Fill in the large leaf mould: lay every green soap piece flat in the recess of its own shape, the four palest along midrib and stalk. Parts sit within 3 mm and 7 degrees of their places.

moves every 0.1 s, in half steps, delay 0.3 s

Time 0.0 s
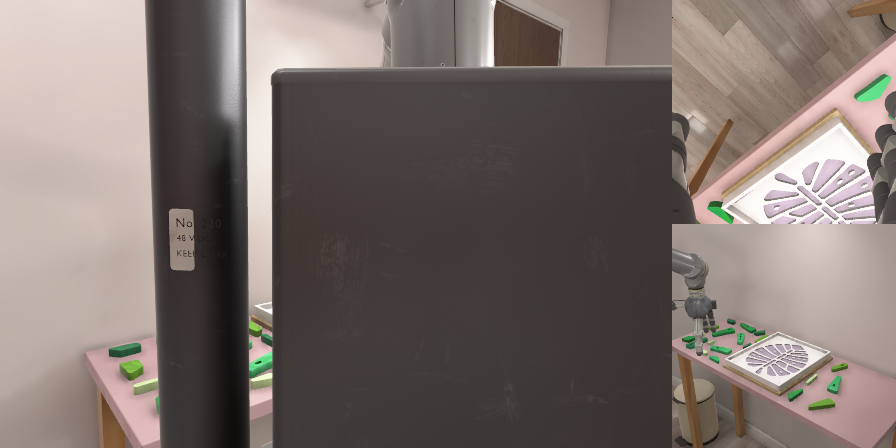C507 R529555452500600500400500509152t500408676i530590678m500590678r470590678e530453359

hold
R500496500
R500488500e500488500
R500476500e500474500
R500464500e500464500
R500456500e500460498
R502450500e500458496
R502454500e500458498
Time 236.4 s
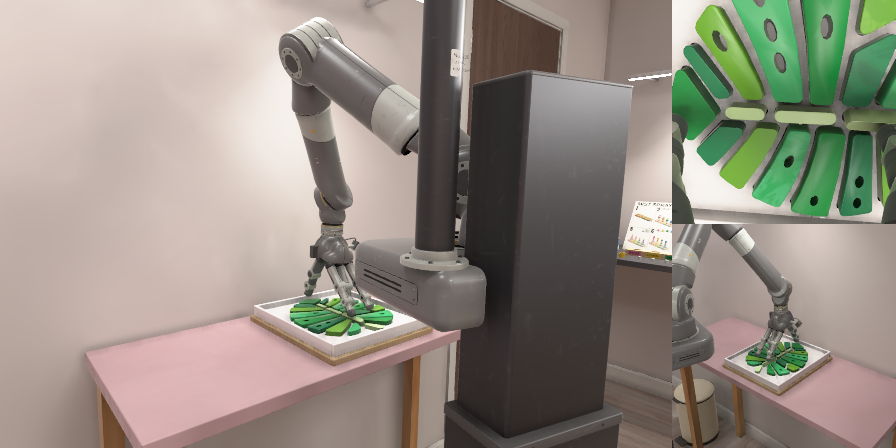C507 R501586534497600504563505423152t500407675i530625656m500591678r470625657e492444466

R506496502
R506498502
R506500502
R506500502
hold
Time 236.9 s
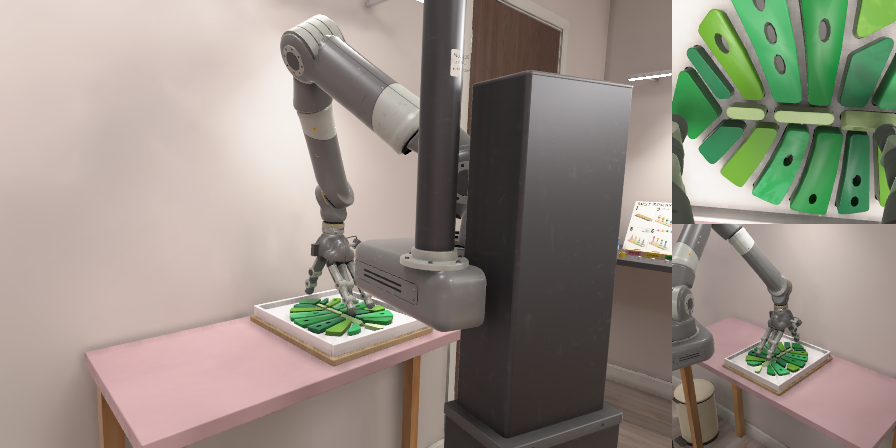C507 R501585535496600505563506423152t500407675i530625656m500590678r470625657e493443465

hold
hold
R495500496
R490500493
R492500491
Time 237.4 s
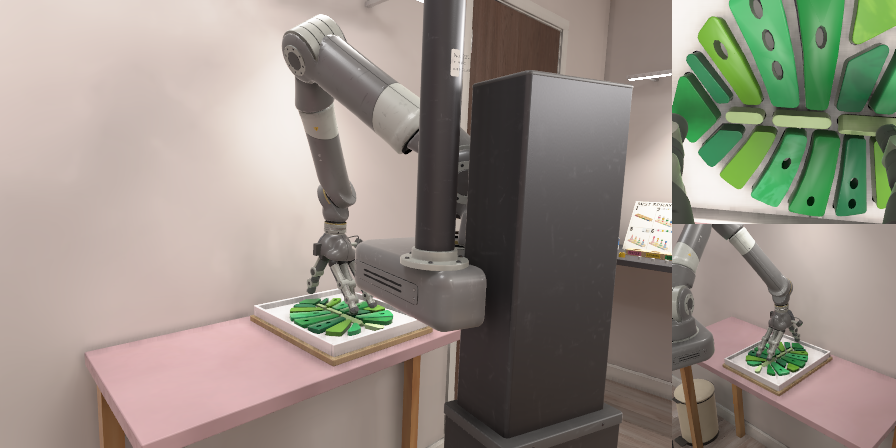C507 R502585535496600505563506423152t500407675i530625656m500590678r470625657e493443466

R495502494
R497504498
R500506500
R502504501
R503502502
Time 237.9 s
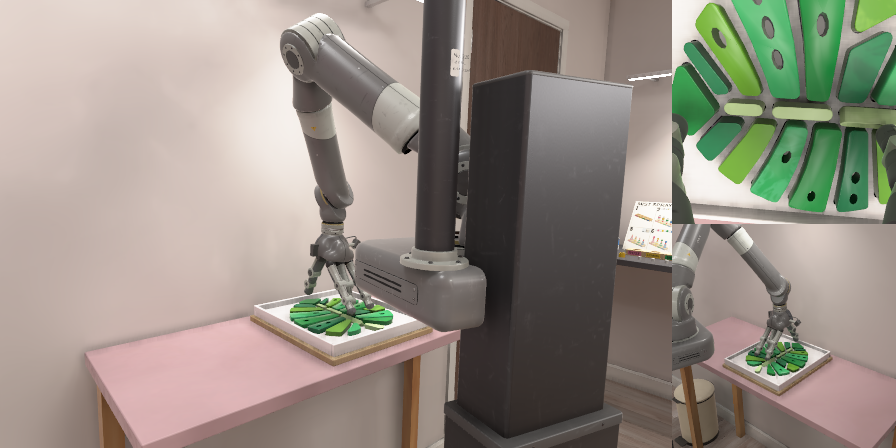C507 R501585533497600505564506423152t500407675i530625656m500590678r470625657e493443464

R501502506
R498500506
R500500503
R507500498
R511500495
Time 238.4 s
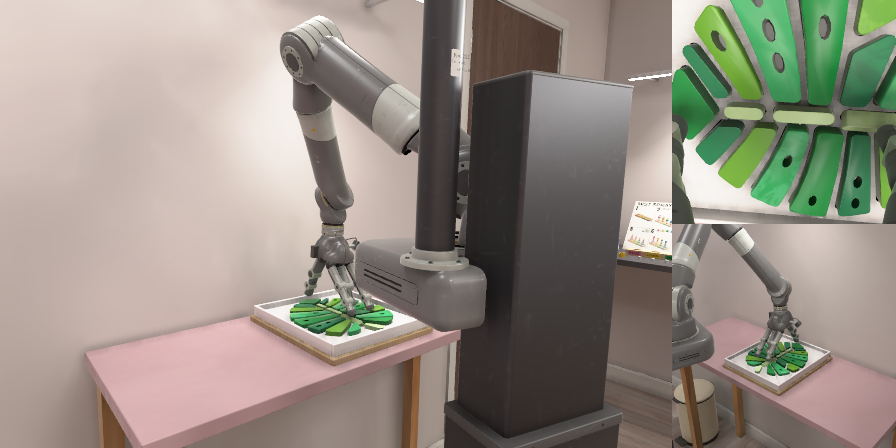C507 R501586534496600505564506423152t500407675i530625656m500591678r470625657e492444465

R507500498
R502500501
R498500506
R497500508
R500500507
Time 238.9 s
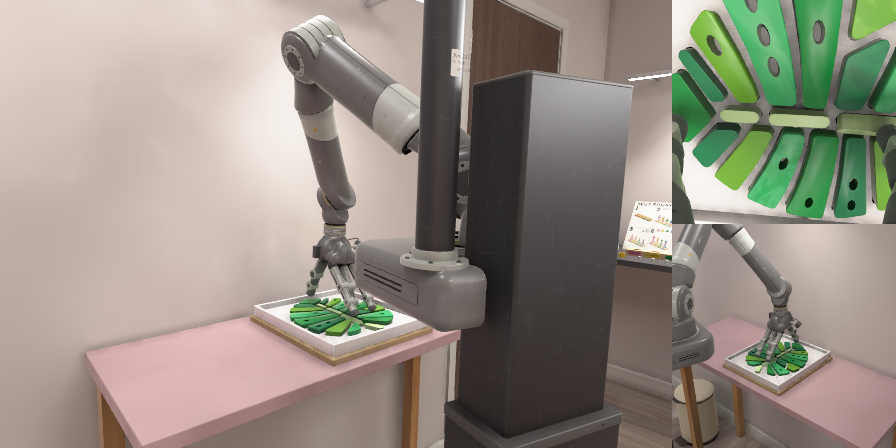C507 R502586534496600505563506423152t500407675i530625656m500591678r470625657e493443466

R503500502
R504500498
R506502495
R506502495
R503502500
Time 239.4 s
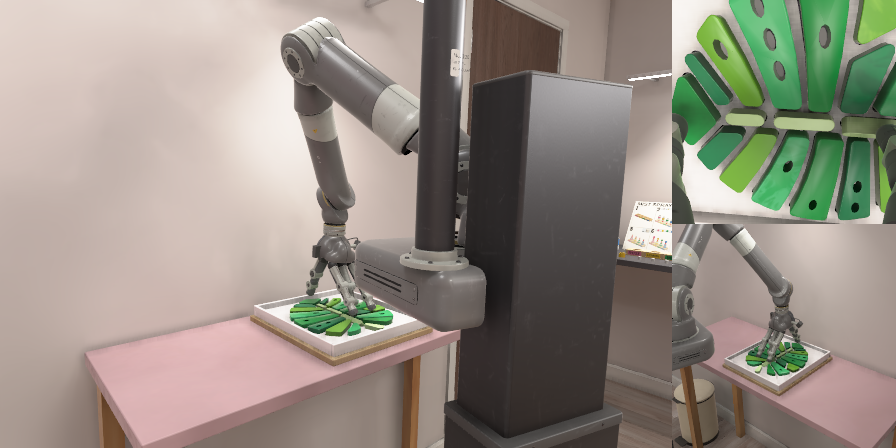C507 R502586535496600505564506423152t500407675i530625656m500591678r470625657e493444467

R498500506
R495502506
R496502505
R500502500
R502502497
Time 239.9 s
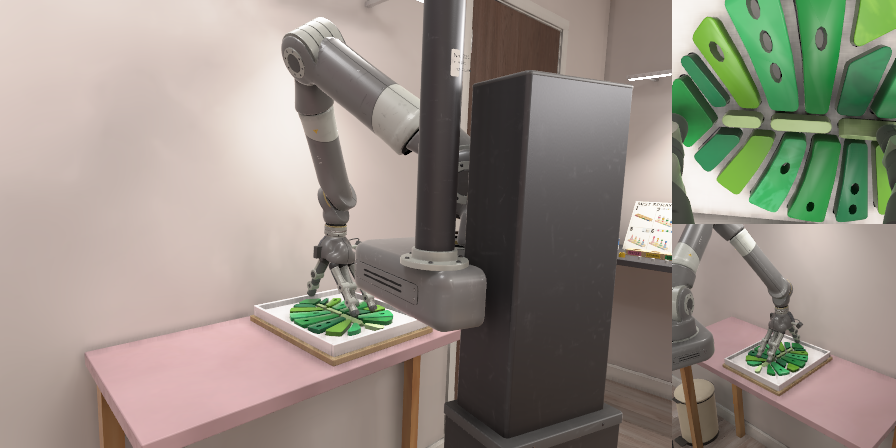C507 R503587535496600505564506423152t500407675i530625656m500591678r470625657e493444467

R505502494m500499501
R505502494
R501502498
R498502503
hold
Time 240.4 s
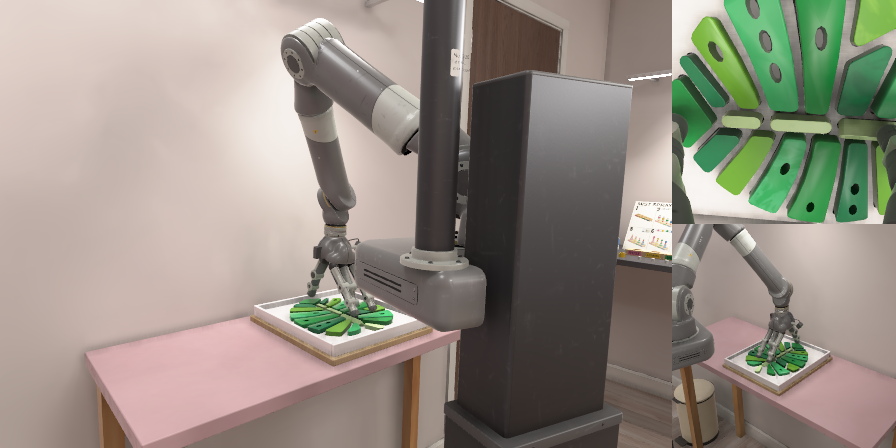C507 R503587535497600504564505423152t500407675i530625656m500591678r470625657e493444467

Rm500497501
hold
Rm500496501
R500498500
R500482500m500496501
R502466501m500497501
R508464499500488500500m500501500
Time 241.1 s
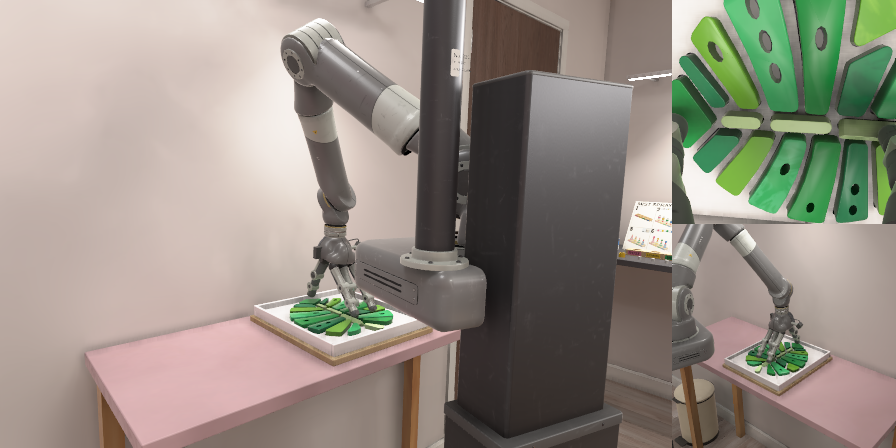C507 R503587535497600504564505423152t500407675i530625656m500592678r470625657e492445467

R515476496498474499500
R530488497500452497500
R546500494498430496500
R556504491496414495500
R559504491496408495500
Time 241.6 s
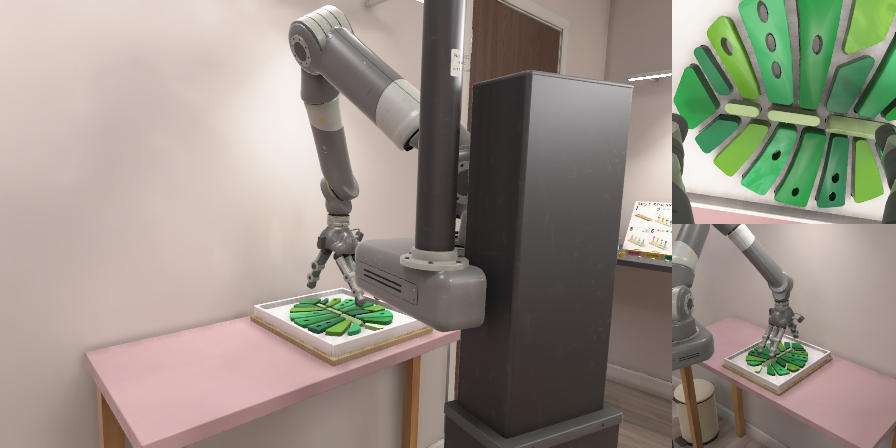C507 R505580534497600504574505433152t500407675i530625656m500590678r470625657e497439465

R560500489499406494500
R561498488500406493500
R555504489502412494500
R549514491501422496500
R536518494501444496500
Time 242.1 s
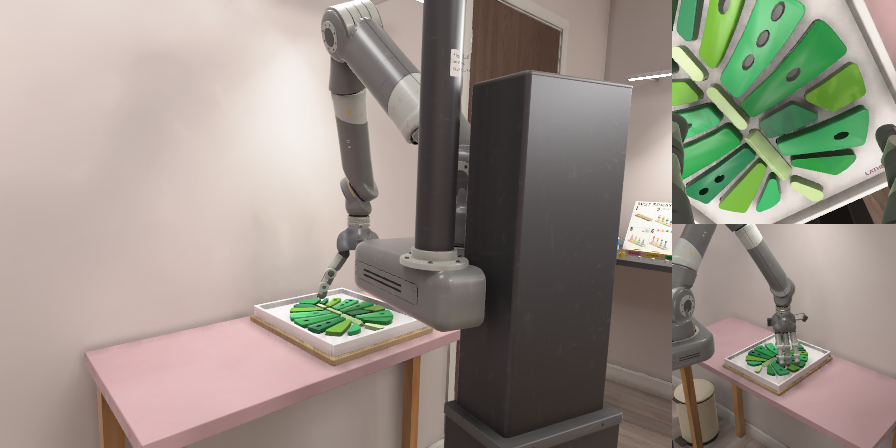C507 R521581532500600501599500512152t500407675i530625656m500590678r470625657e511432474

R522516497501468498500
R510508497501486498500
hold
R500500500
hold
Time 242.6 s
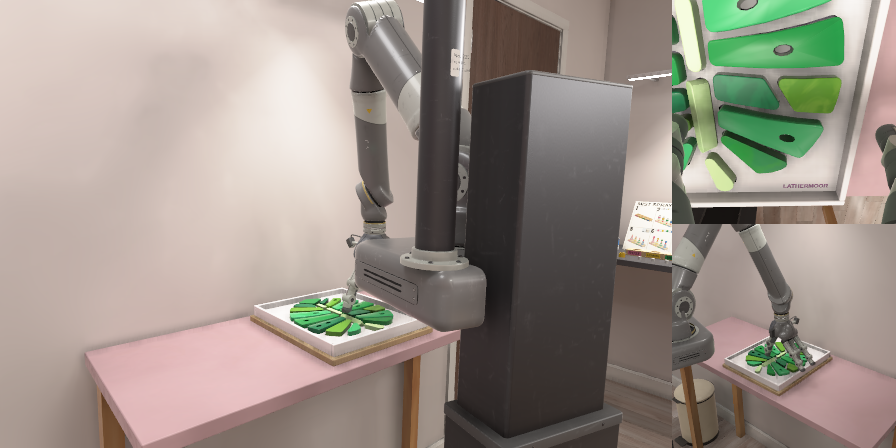C507 R531584530502600503578496563152t500407675i530625656m500590678r470625657e523428480

hold
hold
R498506499
R497512498498498499500
R497512500
R499510502
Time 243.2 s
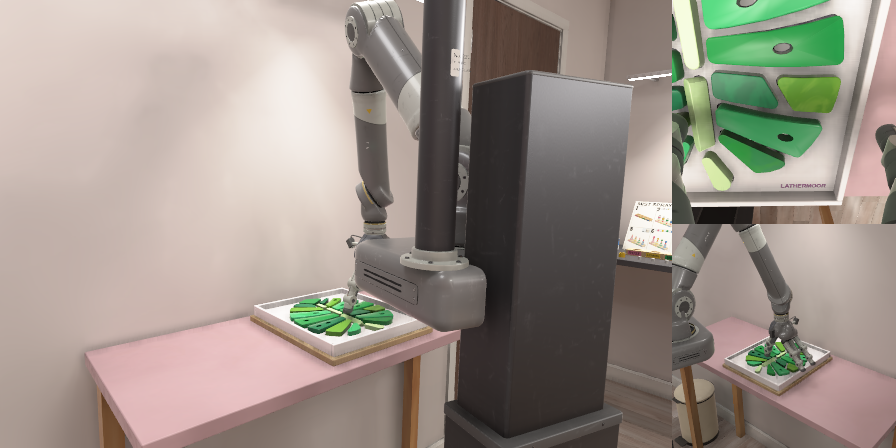C507 R531584530503600503578495563152t500407675i530625656m500590678r470625657e523429480

R502506501
R504502501
R506500502
R505500504
R506500505
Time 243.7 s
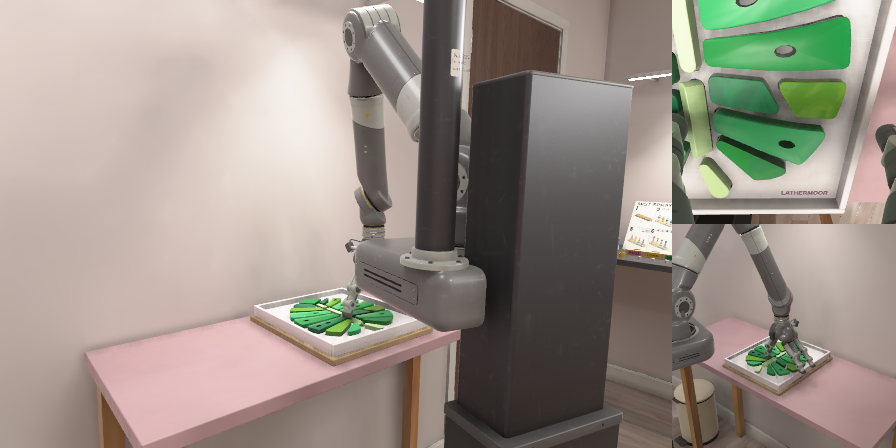C507 R531587530504600503577496564152t500407675i530625656m500590678r470625657e521430483

R505502504
R502502504
R499500504t500501501
R503500500
R506500495
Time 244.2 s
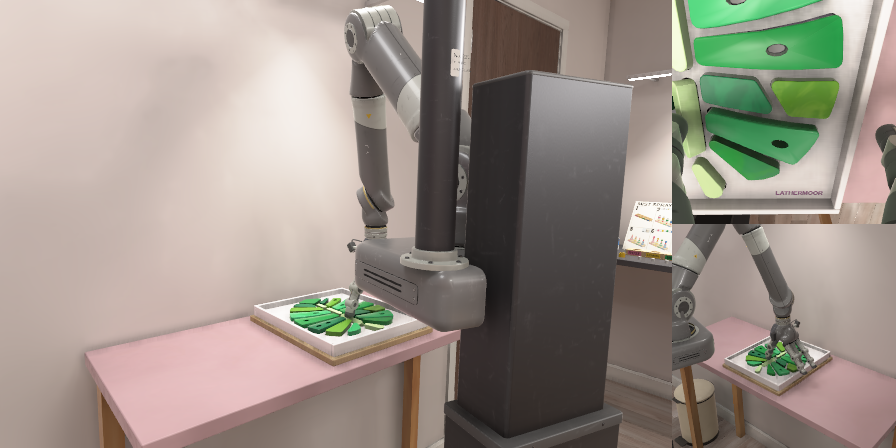C507 R532587531503600503577496564152t500407675i530625656m500590678r470625657e522431484

R508500493
R506502495t500502501
R503502500
R498502506
R496502509
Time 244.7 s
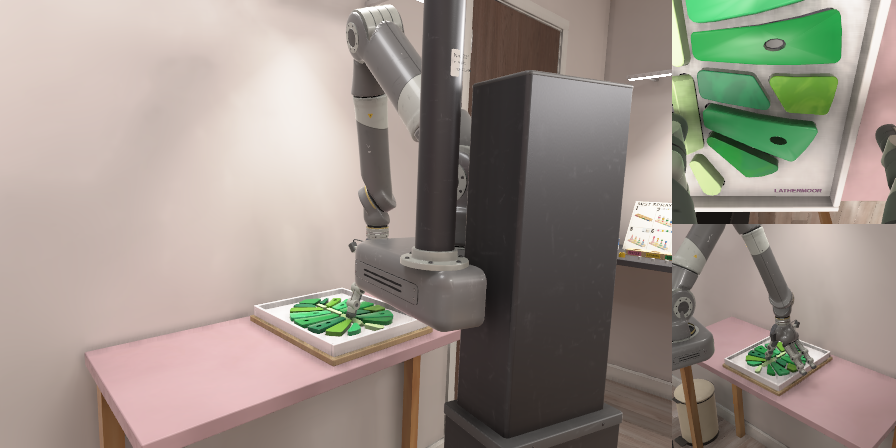C507 R533587531503600503577496564152t500406676i530625656m500590678r470625657e523430484

R496500509
R500500503t500503501
R505502496
R508502493
R508502493
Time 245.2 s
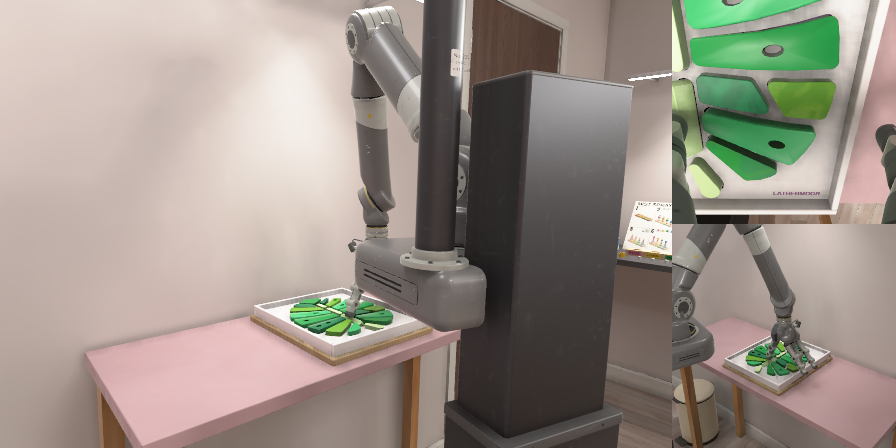C507 R533587532503600502577496564152t500406676i530625656m500590678r470625657e523431484

R503502500
R498502506501500498500
R496502509
R497502508
R500502503
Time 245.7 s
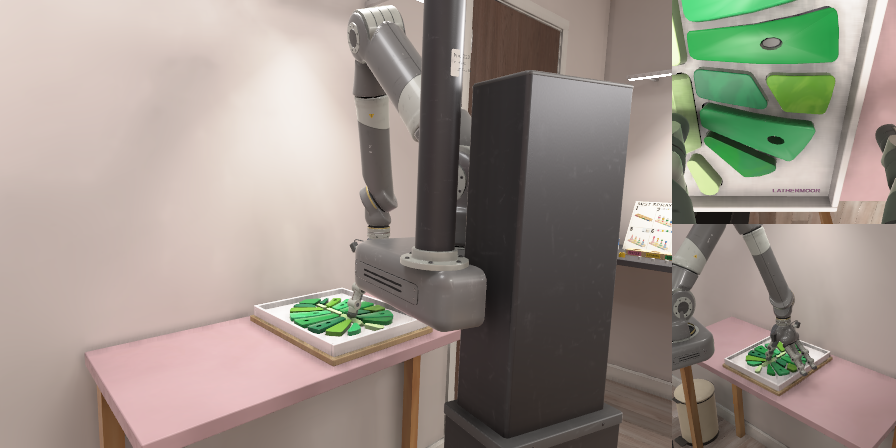C507 R534587531503600502577496563152t500408676i530625656m500590678r470625657e524430484

R504502498
R508502496
R509502494
R504502498
R498502503
